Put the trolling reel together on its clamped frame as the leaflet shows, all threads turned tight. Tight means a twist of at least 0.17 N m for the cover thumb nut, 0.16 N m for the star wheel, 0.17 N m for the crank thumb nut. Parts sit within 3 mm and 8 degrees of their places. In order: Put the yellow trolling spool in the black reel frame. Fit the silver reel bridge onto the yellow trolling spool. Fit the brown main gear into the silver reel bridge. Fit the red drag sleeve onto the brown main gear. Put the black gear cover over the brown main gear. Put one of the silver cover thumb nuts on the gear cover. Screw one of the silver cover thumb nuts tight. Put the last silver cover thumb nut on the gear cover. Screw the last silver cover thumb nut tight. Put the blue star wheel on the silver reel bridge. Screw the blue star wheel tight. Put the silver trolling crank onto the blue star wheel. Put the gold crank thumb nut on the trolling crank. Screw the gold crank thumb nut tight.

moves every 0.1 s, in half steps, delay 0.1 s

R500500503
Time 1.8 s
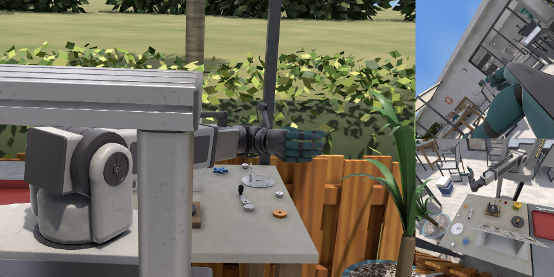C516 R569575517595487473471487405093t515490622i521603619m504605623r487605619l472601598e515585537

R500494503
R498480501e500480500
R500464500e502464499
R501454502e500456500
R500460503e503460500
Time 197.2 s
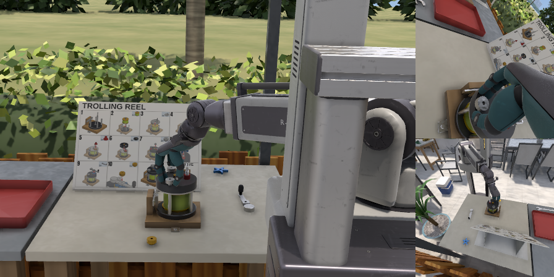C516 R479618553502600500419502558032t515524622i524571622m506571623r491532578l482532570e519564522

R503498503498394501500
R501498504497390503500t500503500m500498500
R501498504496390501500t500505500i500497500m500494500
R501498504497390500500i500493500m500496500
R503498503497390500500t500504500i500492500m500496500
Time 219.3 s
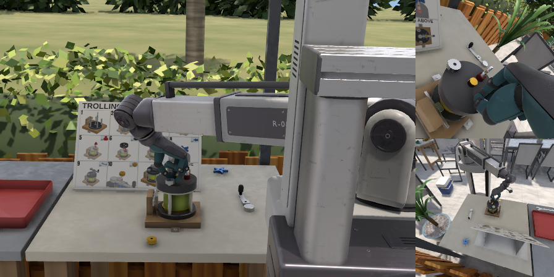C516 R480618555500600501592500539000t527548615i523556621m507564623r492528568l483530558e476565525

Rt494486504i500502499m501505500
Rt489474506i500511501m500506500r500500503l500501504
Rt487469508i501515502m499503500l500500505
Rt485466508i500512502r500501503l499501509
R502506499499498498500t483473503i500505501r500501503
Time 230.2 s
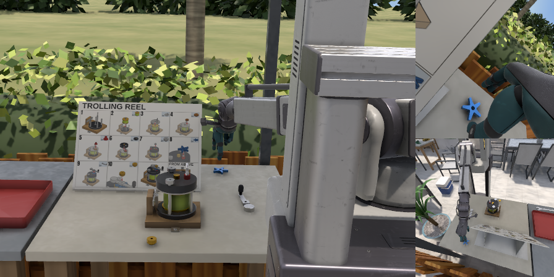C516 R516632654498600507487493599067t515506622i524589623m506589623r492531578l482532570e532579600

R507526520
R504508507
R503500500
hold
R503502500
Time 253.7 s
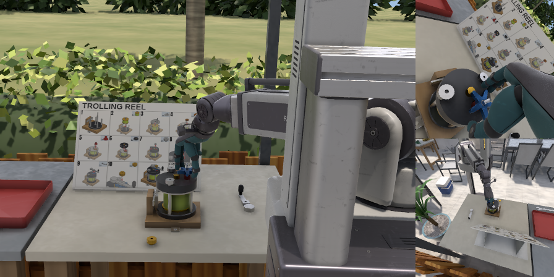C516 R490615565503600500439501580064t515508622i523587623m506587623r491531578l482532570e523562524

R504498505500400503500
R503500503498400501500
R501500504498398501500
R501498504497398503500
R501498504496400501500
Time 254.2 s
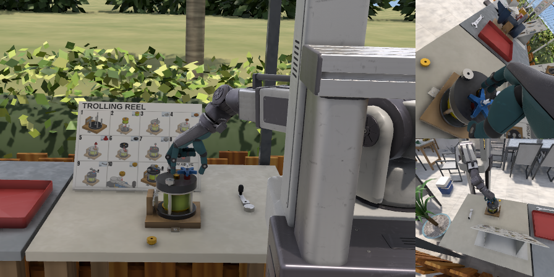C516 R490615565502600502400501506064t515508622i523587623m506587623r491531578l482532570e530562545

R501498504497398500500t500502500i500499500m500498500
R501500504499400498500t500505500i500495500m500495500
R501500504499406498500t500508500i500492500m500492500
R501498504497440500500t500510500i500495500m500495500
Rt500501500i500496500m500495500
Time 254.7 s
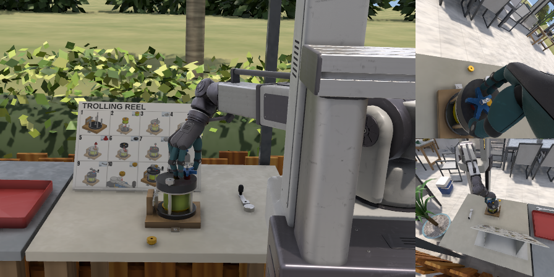C516 R490615566500600502440502420053t515512622i523581623m506581623r491531578l482532570e517562566

Rt500496500i500496500m500496500
R502500499499506498500t500500499i500499500m500499500
R503500500499542498500t501516497i500493499m500493498r500499497l501500498
R503500500500580500500t502532492i499485498m499484496r500499496l501499497
R503498500500598503500t503537489i498482497m499480494r500499496l502499496
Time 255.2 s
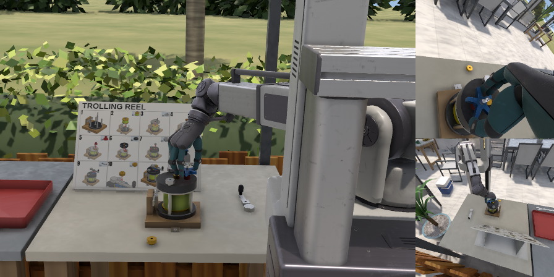C516 R490615566501600501426501432046t515514622i523574623m507578622r491531577l482532569e518562566

R502498499500602503500t503533490i499487498m499482495r500499496l502499496
R502498499501602502500t502531491i500489498r500499496l502500496
R500498500503600503500t502526494i500491499m499487497r500499496l501499496
R500498500503602503500t501520496i500494499m499490498r500499496l501499496
R500498500501602502500t501515497i501497500m499493499r500499496l500500497
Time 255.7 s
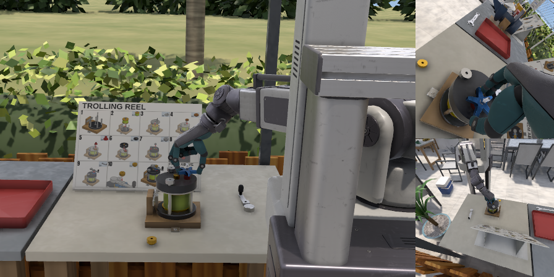C516 R491615566501600500401501511043t515515622i523572623m507575622r492529572l484530563e530562545

R499500498501602502500t501510498i501499500m499495499r500499496
R497500500504600502500t501507499i501500500m499496499r500499496l500501499
R497498500504600502500t501505499i501500500m499496499l500501499
R498500501501600502500t501504499i501500500m499497499r500501498l500501501
R498500504501600502500t502505499m499495499l500500503
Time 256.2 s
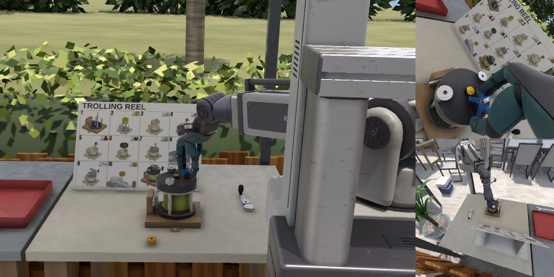C516 R491615565501600499460501592046t514515622i523574623m506577623r492528567l483531558e523562524

R498500504503600500500t502507499i500498500m500494499l500500503
R498500504502602499500t502509499i500496500m500493499r500501498l500500501
R500500506502602499500t502510499r500500497l501500499
R500500506502600499500r500500496l501500498
R501500504500600500500t503509499i501498500m499496499
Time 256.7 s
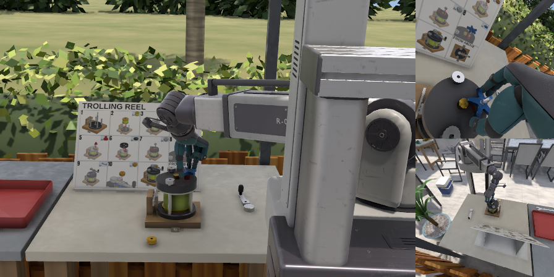C516 R491615566500600500543500590045t514514622i523574623m507576623r492529567l483531559e501562523

R501500504499602498500t503507499i501499499m499497499
R501500504499594498500t502505500i501500500m499498500r500500499l500500501
R502500506499560498500t500502500i500499500m500499500r499500500l500500501
Rt499500500i499500500m501500500r500500501
Rt500499500
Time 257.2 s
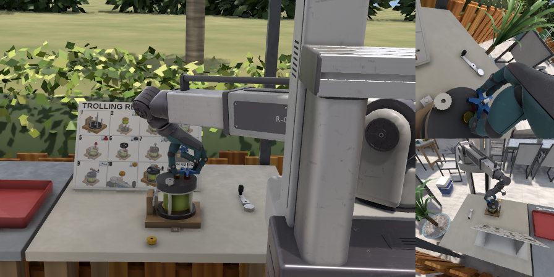C516 R491615566500600500596500529047t514513622i523574623m507576623r492529566l483531558e484563537

Ri500501500m500501500
Rt500499500i500502500m500502500
R501500502t500497500i500504500m500504500r500500499
Rt501494499i500508500m500507500r500500503l500500502
Rt501493499i501511500m499509500r499501507l500501505
Rt501497500m499506500l500500505
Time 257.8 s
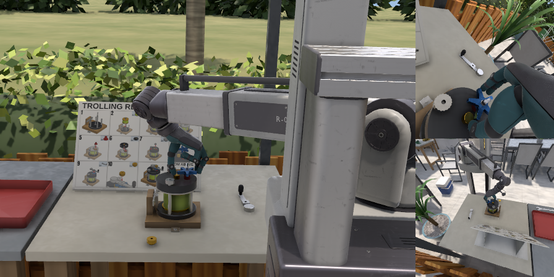C516 R491615566500600500596500529059t514507622i523581623m507582623r493529568l483531559e484563538

Rt501501500r499502507l500501509
Rt500503500r500502505l500501508
Rt500502500r500501503
Rr500500501
Rl500501502
R501500502500494500500
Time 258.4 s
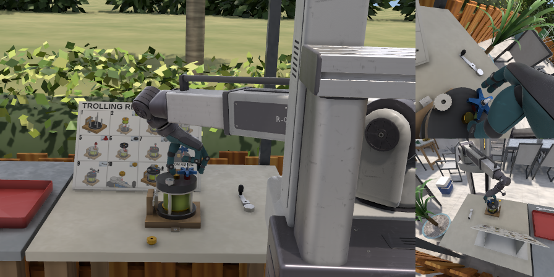C516 R491615566500600500596500529064t515508622i523587623m506587623r492531578l482532569e484563538

R501500502500458500500
R501500502500420500500
R502498499501402502500
R502498499501398502500
R503498500501398502500
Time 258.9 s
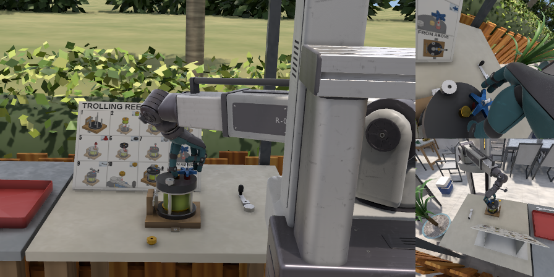C516 R490615566500600500570500571064t515508622i524587623m506587623r492531578l482532570e492563527

R503498500501400502500
R503498500501398502500
R503498500501400502500
R504498502500402503500
R505498503500404503500
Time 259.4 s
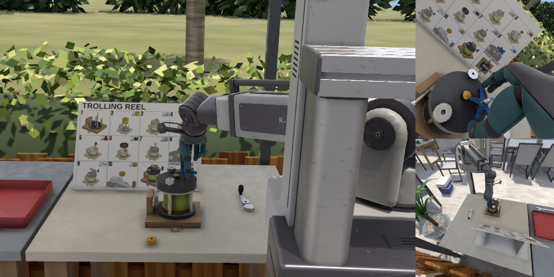C516 R490615565501600499482501598064t515508622i524587623m506587623r492531578l482532570e516562521

R505498503500404503500
R503500503500402503500
R503500503500402503500
R504498505500402503500
R502498506497398503500
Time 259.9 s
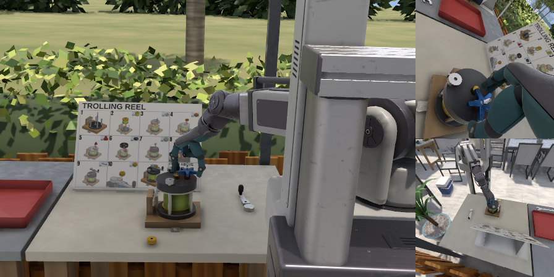C516 R490615565501600500416501554064t515508622i524587623m506587623r492531578l482532570e530562535

R501500504497398503500
R501500504497398503500
R500498503497400500500t500501500i500499500m500499500
R501498504497398500500t500505500i500496500m500495500
R501498504497400500500t500508500i500493500m500492500
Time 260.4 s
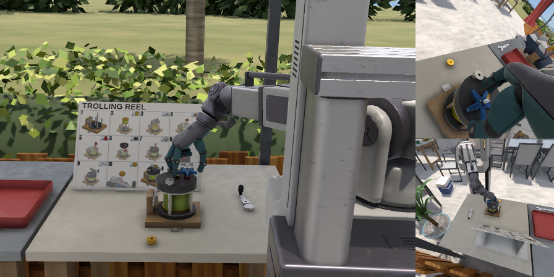C516 R490615565500600501411501454064t515508622i524587623m506587623r492531578l482532570e525562559

R500498503497434500500t500510500i500490500m500495500
R501498502497474500500t500503500i500496500m500495500
Rt500496500i500496500m500496500
R501500502499502498500t500504499m500496499l501500500
R501500502500534500500t501519496i499492499m500491497r500499496l501499497
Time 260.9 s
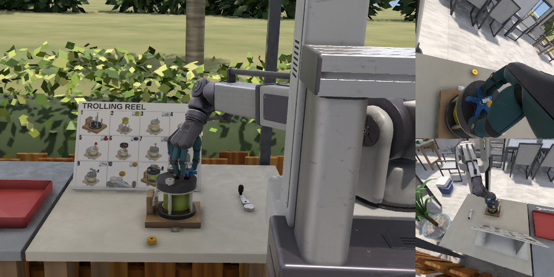C516 R490615566500600500444500417051t515512622i524578623m506578623r492531578l482532570e515563569

R503500500500576500500t502532491i499485498m500484495l501499496
R503500500500596500500t502531492r500499496l501499496
R502498499501602502500t502529493i499487498m499482496r500499496l502499496
R502498499501602502500t502526493i500490498m498485496r500499496l502500496
R502500499501602502500t502522495i500493499m498489498r500499496l501500496
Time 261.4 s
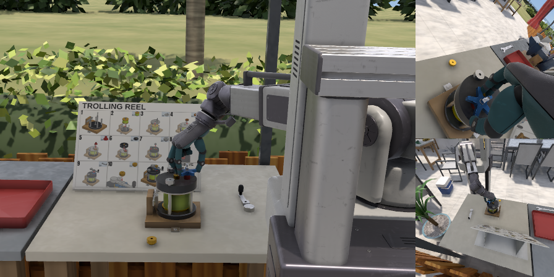C516 R491615566501600499409501459043t515515622i523572623m508575622r492530574l483531566e527562557

R500500500501602502500t501516497i501496500m499493499r500499496l501499496
R500500500501602502500t501511498i501498500m499495499r500499496l500500497
R500500500501600502500t501508499i501499500m499496499r500499496l500500497
R499500498503598500500t501505499i501501500m499497499r500500496l500501499
R499500498503598500500t501504499m499497499r500501498l500501502
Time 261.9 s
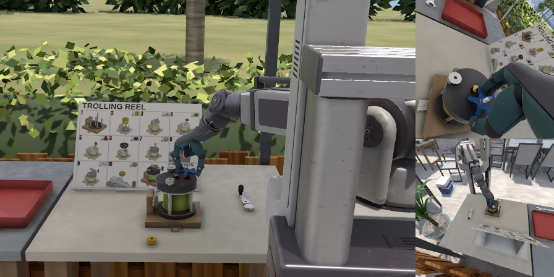C516 R491615566501600498414501551045t515514622i523573623m507575623r492529569l484530559e529562533

R498500501503598500500t502503500m499497500r500501501l500501504
R498500501503598500500r499501502l500500505
R498500501502598499500t502506499i500498500m499495499
R500500503502600499500t502508499i500497500r500500499l501500501
R498500504502602499500t502507499r500500497
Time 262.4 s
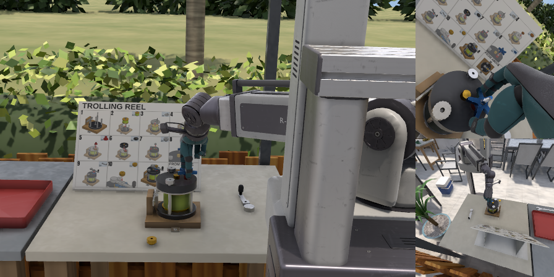C516 R491615565499600499498501600046t515514622i523575623m506576623r492530570l483531562e513562521

R501500504499602498500l501500499
R501500504499602498500t502506499i501498499m500496499
R501500504500602497500m500497499l500500501
R501502504499602498500t501505500i500499500m500497500r500500499
R501500504499576498500t500502500m500499500r499500500l500500501
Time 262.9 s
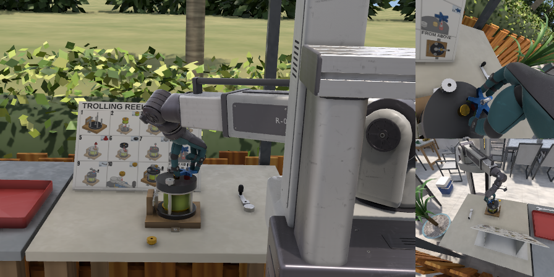C516 R491615566499600501580500559046t516514622i523574623m506576623r492529569l483531561e490563529

R501500504499534498500t501500500i500500501m499500500r500500501l501500500
Rt501500500i500501500r501500500
Rt501499500m500501500r500500499
R503500503499500498500i500502500r500500499
Rt500498500i500502500m500502500
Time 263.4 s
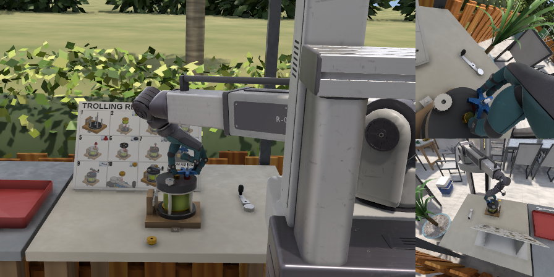C516 R490616566500600500596500529048t516512623i523575623m506577623r492529569l483531561e484563537

Rt500495500i500506500m500506500r500500501l500500501
Rt500492499i500511500m500510500r499501503l500500504
Rt499496500r499500505l500499505
Rt499500500m500504500r499500505l500500505
Rt500503500i501501500r500501503l500500504
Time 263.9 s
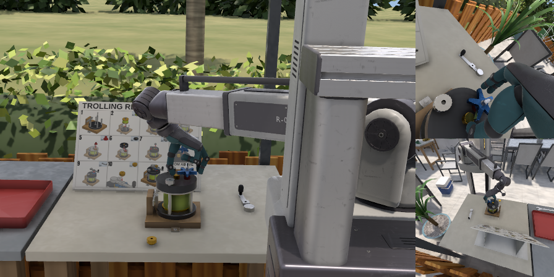C516 R491616566500600500596500529066t515505622i523586623m506586623r492530573l483530564e484563538

Rr500501503
Rr500501502l500501502
Rl500501502
hold
R501498502500474500500l500501502
R500498500500436500500
R502500499500412500500
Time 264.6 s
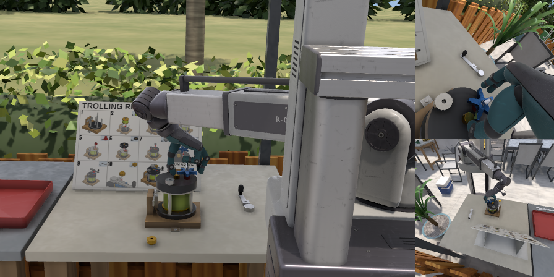C516 R491616566500600500593500536064t515508622i524587623m506587623r491531578l482531569e484563536

R502500499500404500500l500501501
R500498500498402501500
R501498502500402503500
R503498500501402502500
R504498499501402502500
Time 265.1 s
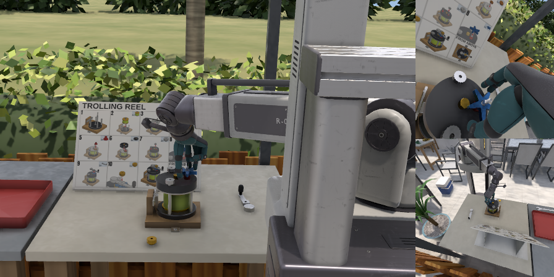C516 R490616566501600499532501595064t515508622i524587623m506587623r491531578l482532570e503562522

R503498500500402503500
R504498502500404503500
R504498502501406502500
R503500503500404503500i500501500
R504500505500402503500t500504500i499500500m500496500
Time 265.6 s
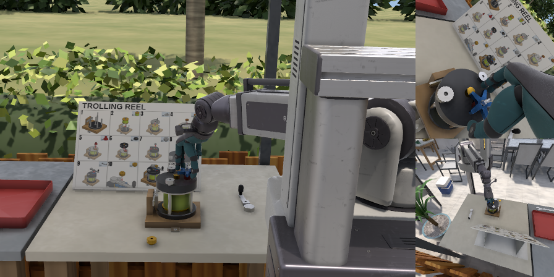C516 R490615565502600499444502583064t515508622i524587623m506587623r491531578l482532570e523562525

R504498505500404503500t500507500i500496500m500493500
R501498504498428504500t500510500i500492500m500490500
R501498504498468504500t499509500i500491500m500489500
Rt499497500i500491500m500495500
Ri500495500m500499500
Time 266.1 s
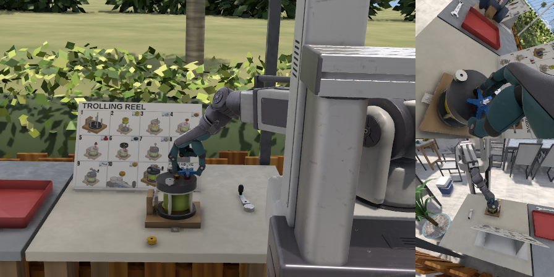C516 R490615565501600500404500529051t516513623i524580623m506577623r491531578l482532570e530562540

R501500502500522500500t500513498m499492498r500500498l501500499
R501500502499558498500t501529493i499493499m499485495r500499496l501499496
R503500500500582500500t503538489i498487498m499480493r500499496l502499496
R501500502501588502500t502535489r500499496l502499496
R500500503501588502500t502538487i499483496m499476492r500499496l502500496
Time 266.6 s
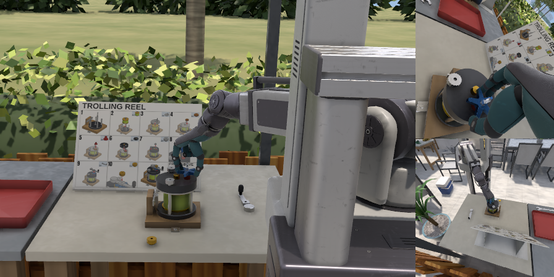C516 R491615565501600499421501561043t517516622i523574623m507574623r492530575l482531567e528562531

R503500503500588500500t499526489i499482496m498475492r500499496l501499496
R504498502502588499500t498517494i500487497m498480494r500499496l501499496
R505500503502588499500t499510497i500492499m498484496
R507500502502568499500t501505498i500496499m499492498r500500499l500500499
R508500501502532499500t502501499i500501500m500499499r500501502l500501502
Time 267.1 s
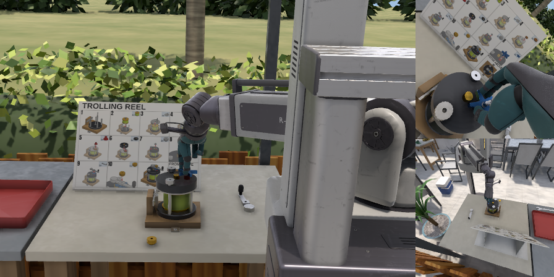C516 R489615566499600499491501600024t516531620i522569622m508572624r492529570l484530560e514562521

Rt504501499m499499499
Rt504501500i500503501m498498499
Rt503500500i500502500m498498499
Rt502499500i499503500m498499499
Rt502494500i500506500m498502499l500500501
Rt500486502i500511501m498506499r500500503l500500504
